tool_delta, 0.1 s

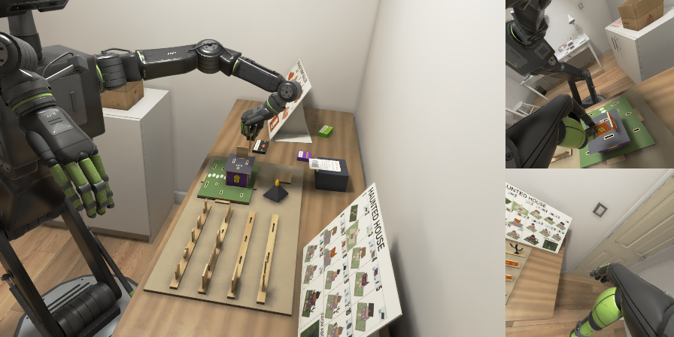R -253 378 528, 0 100 0, 83 0 -56, 96, tips 15 -12 123, 21 106 124, 4 106 125, -13 107 122, -28 104 102. L 34 612 1221, -4 99 11, 100 4 -2, 0, tips 15 -39 125, 16 -54 126, 6 -44 68, -10 -41 61, -22 -40 55. Base. Camera 806, 3 52 86, 100 -7 0

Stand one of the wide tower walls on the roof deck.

R500500500500500500500 L501501522499500506501t501494498i501505498m500500501r500500500l500501500 B500500500
